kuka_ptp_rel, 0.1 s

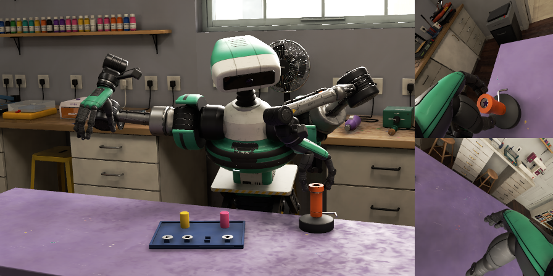R joints 130 87 -72 119 84 -100 45, 444 -365 1061, 0 0 -100, 96 -29 0, 96, tips 15 -12 123, 21 106 124, 4 106 125, -13 107 122, -28 104 102. L joints 147 36 -130 89 113 -116 164, 507 291 941, 0 -1 -100, 59 -81 0, 49, tips 16 -15 125, 24 -79 126, 7 -79 125, -10 -40 66, -21 -39 59. Torso joints 127. Base. Camera 2161 484 1401, -94 -28 -19, -28 96 -3

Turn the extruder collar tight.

L: GRIP(43.9)
L: SET_thumb({thumb_x -0.9, thumb_y -4.9, thumb_z 0.0})
L: SET_index({index_x 0.0, index_y 4.9, index_z 0.0})
L: SET_middle({middle_x 0.0, middle_y 4.6, middle_z 0.1})
